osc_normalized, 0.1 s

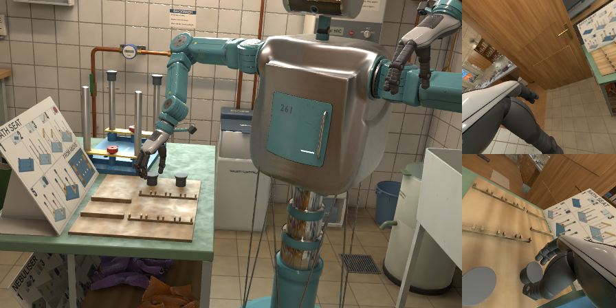R 335 -396 50, 0 0 -100, 100 -2 0, 52, tips 15 14 125, 21 80 126, 4 81 126. L 355 360 474, 1 0 -100, -97 26 -1, 96, tips 15 12 123, 21 -106 124, 4 -106 125. Base. Camera 1266 641 610, -75 -58 -33, -63 77 8

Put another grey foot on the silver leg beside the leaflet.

[0.000, 0.000, 0.000, 0.000, 0.000, 0.000, -0.03, 0.000, 0.025, 0.000, 0.000, -0.016, 0.000, 0.000, -0.019, 0.000, 0.000, 0.000, 0.000, 0.000, 0.000, 0.000, -1.00, 0.000, 0.000, 0.000, 0.000, 0.000, 0.000, 0.000, 0.000, 0.000, 0.000, 0.000, 0.000]
